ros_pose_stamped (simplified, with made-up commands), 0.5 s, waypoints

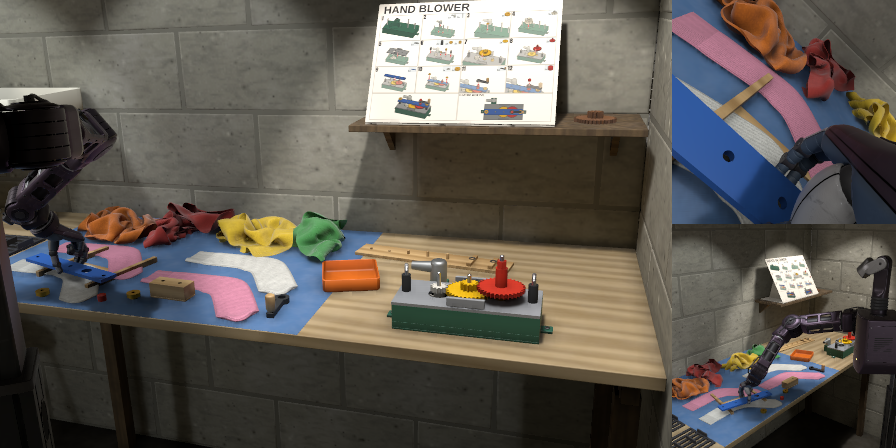R 583 -141 35, 0 0 -100, 63 -78 0, 38, tips 12 14 104, 20 64 105, 6 65 105, -8 34 48, -18 35 43. Base. Camera -1067 -275 579, 91 -29 -29, -32 -95 -4
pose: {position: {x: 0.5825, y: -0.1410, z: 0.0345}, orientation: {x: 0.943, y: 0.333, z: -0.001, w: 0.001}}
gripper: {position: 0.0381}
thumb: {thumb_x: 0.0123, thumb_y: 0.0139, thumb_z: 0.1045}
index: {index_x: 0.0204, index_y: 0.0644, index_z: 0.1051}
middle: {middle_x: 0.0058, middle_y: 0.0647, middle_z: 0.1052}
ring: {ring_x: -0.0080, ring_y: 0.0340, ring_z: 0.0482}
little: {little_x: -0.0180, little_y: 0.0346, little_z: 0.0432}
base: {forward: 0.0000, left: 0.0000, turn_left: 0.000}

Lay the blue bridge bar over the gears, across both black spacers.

pose: {position: {x: 0.5344, y: -0.2014, z: 0.0735}, orientation: {x: 0.923, y: 0.385, z: 0.000, w: -0.001}}
gripper: {position: 0.0231}
thumb: {thumb_x: 0.0148, thumb_y: 0.0437, thumb_z: 0.0953}
index: {index_x: 0.0186, index_y: 0.0479, index_z: 0.1013}
middle: {middle_x: 0.0050, middle_y: 0.0496, middle_z: 0.1008}
ring: {ring_x: -0.0090, ring_y: 0.0351, ring_z: 0.0471}
little: {little_x: -0.0176, little_y: 0.0340, little_z: 0.0435}
base: {forward: 0.0001, left: -0.0001, turn_left: 0.000}
